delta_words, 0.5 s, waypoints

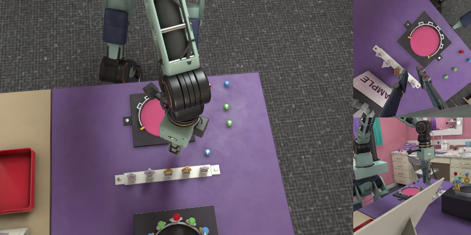R 44 853 286, 1 100 0, 40 -1 91, 29. Camera 947, 4 93 38, 100 -4 0

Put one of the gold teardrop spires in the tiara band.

R right 21 down 1 near 48 tipnear 1 ccw 29 close 5
